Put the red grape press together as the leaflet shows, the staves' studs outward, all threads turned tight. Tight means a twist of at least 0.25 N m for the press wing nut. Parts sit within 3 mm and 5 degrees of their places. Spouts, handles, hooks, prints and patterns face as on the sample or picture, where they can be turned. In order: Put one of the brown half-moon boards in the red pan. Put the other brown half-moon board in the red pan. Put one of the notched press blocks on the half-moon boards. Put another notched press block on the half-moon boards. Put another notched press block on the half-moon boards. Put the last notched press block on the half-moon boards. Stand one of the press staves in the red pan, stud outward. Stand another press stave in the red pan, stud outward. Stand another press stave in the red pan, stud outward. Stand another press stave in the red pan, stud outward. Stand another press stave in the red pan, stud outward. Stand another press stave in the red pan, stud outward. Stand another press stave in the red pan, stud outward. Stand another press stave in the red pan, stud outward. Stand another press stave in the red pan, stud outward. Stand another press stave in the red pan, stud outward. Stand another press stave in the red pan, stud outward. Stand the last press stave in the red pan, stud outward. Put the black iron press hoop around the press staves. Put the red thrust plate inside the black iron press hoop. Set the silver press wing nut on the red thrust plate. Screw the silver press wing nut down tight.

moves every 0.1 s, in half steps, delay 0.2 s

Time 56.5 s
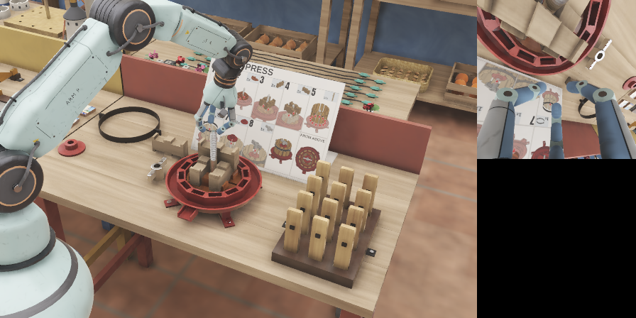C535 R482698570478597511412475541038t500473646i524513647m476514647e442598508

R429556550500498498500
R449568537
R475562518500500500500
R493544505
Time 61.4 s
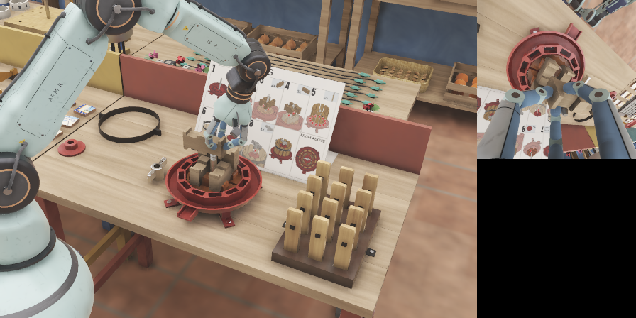C535 R493686527474596513414472542023t500485644i519509646m480509646e441580485

R502524500i461486472m539486472
R500508500
hold
Rt500517491i462486473m539487473
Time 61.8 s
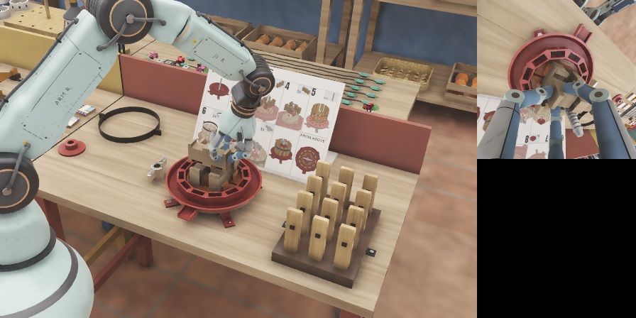C535 R495694527474596513414471542023t500485644i519510646m480509646e446585486

hold
hold
hold
R496502501
R494508501t500516492i462487473
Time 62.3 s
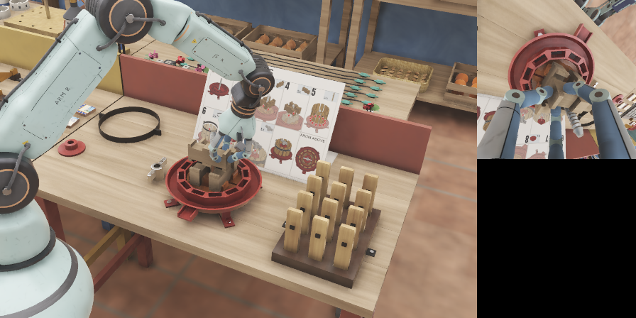C535 R495694527475596513414472542023t500486644i519510646m480510646e446585486

R496516501
R500522500
R500524500
R500522500
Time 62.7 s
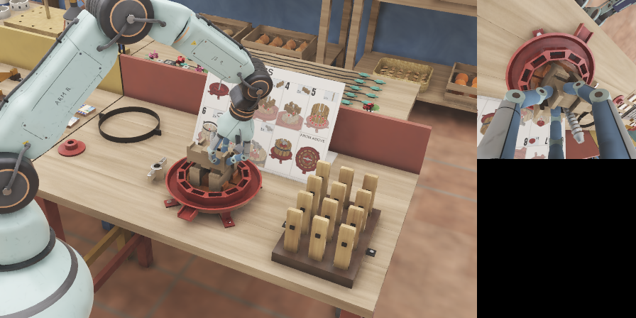C535 R494696527475596513414472542023t500485644i519510646m480510646e446585487

R500518500
R500512500t500515492i461487472m539488472
R500506500
Rt500514492i461488473
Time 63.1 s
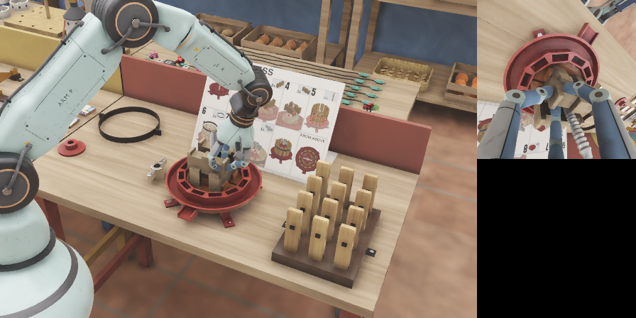C535 R494701527475596513414472542023t500485644i519510646m480510646e448587488

hold
hold
R500502500t500507497i479491489m521491489
Rt500500501i500499500m501500500
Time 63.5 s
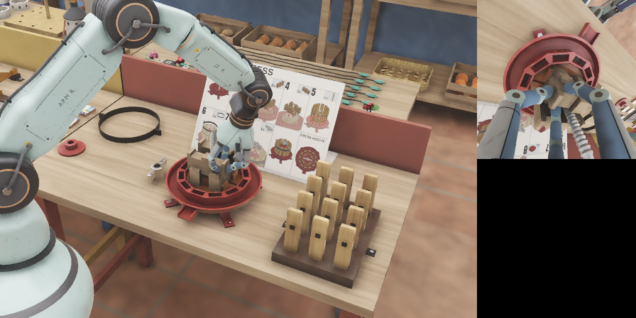C535 R494701527475596513414472542023t500486644i519510646m480510646e448588488

Rt500498500i502501500m498501500
R500500500t500496500i503502500m497502500
R500486500t500491500i504503500m496503500
R500470500t500490501i504504500m496504500
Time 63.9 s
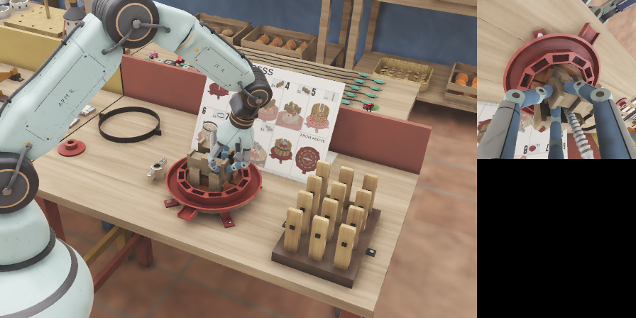C535 R495701527475596513414472542027t500484645i522511646m478511646e448588488

R504458497500504500500i502503500m498503500
R510458488496512499500t500496501i499501500m501501500
R534468462488536498500
R558482435481560497500
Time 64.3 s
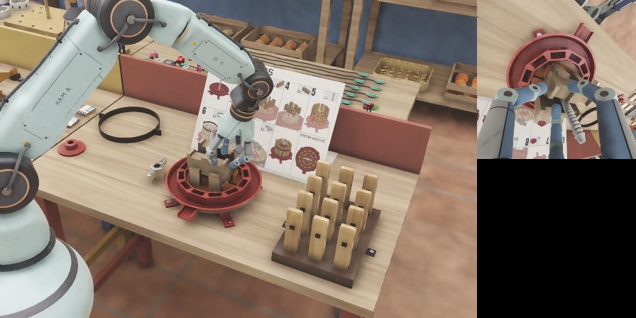C535 R495695527475596513415472545040t500474646i525514646m475514646e446585487

R572488421477574496500
R575490418477580494500
R575490418479582493500
R575490416483582493500
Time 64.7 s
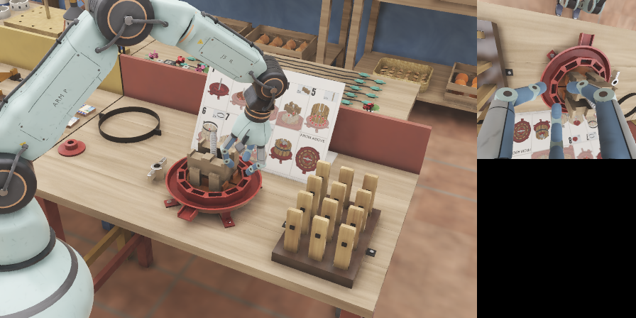C535 R510690510484598509450485585039t500473646i524514646m476514646e449584480

R575490416484584491500
R575490418484584489500
R574492421486580488500
R567498428490572488500
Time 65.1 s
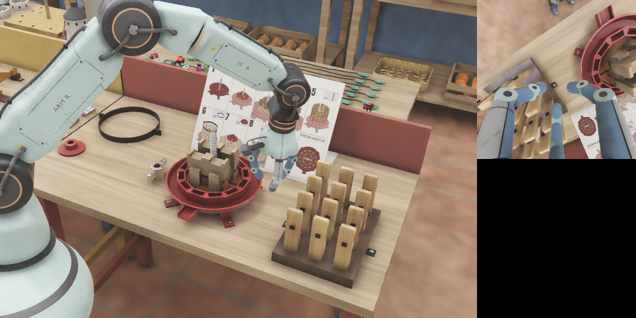C535 R524688494493600505502496600039t500473646i524514646m476514646e452585475

R541516455495546493500
R515530483497520496500
R502522500
R500508502
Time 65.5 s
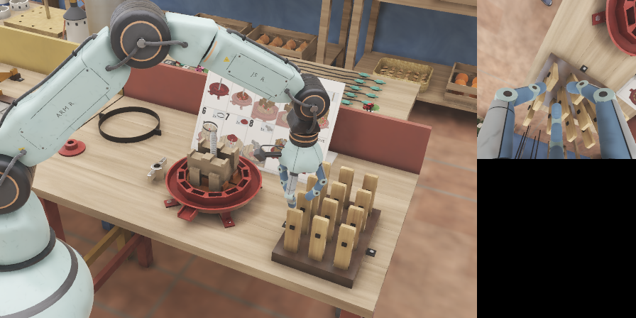C535 R536690481500600500544500590039t500473646i524514646m476514646e458589469

hold
hold
R500514498500498500500m501499500
R502530498500496500500
R502536498
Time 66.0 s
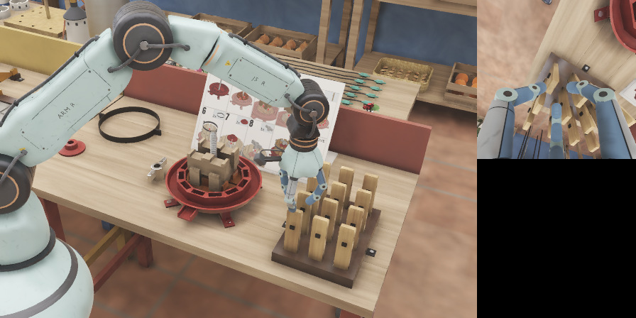C535 R536692481501600500544500590039t500473646i524514646m476514646e459590470

R502532500
R500518500
Rm499500500
hold
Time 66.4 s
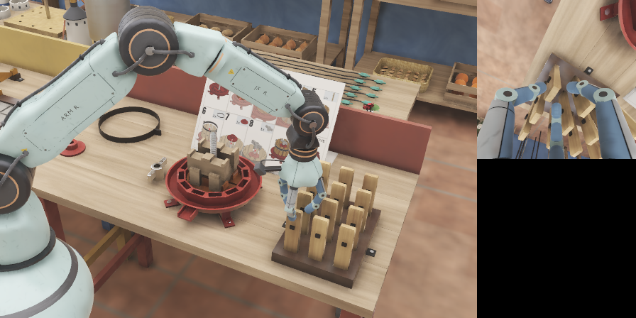C535 R537698481500600500543500590038t500473646i524514646m477513646e461593470

R500500500
Rt500504500i496498500m504498500
hold
Rt500504500i496498500
Rt500504500i496498500m504498500
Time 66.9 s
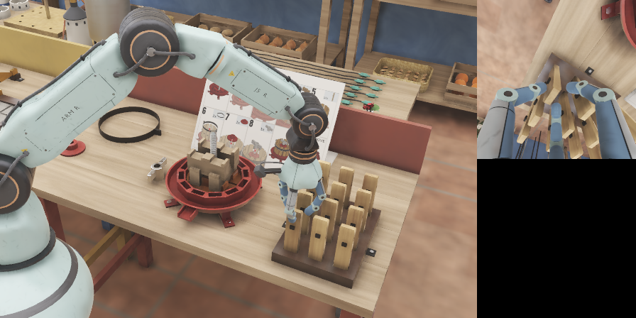C535 R537699481501600500543500590035t500475646i522513646m478512646e461593470

Rt500504500i496498500m504498500
Rt500504500i496498500m504498500
Rt500504500i496497500m504498500
Rt500504500i496497500m504498500
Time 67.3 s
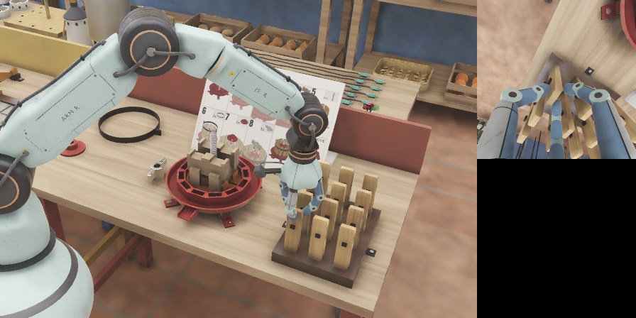C535 R537699481501600500543500590025t500480646i518511646m482510646e461593470

Rt500499500i496497500m504498500
Ri496497500m499500500
Ri495497500m499500500
Ri495497500
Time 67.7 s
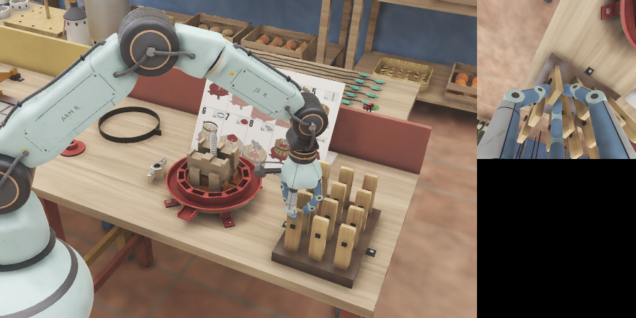C535 R537699481501600500543500590019t500481647i514509647m486509647e461593470

Ri499499499m501499500
Rt500510496i490493493m512493494
Rt500518492i481488486m521487487
Rt500523488i476484481m526485481
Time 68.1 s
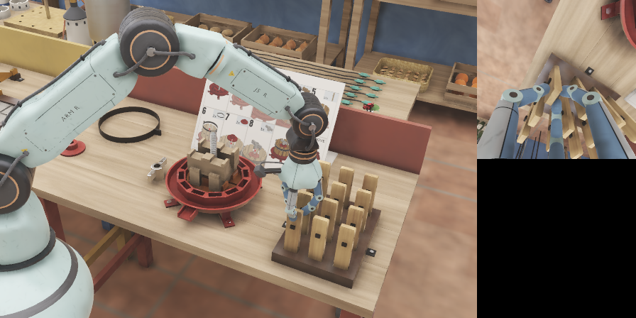C535 R537699481501600500543500590018t500479647i511507647m485509647e461593470

R500496500i481485484m518487486
R500480500t500523487i483484485m516487487
R500460500
R500434500m515486488
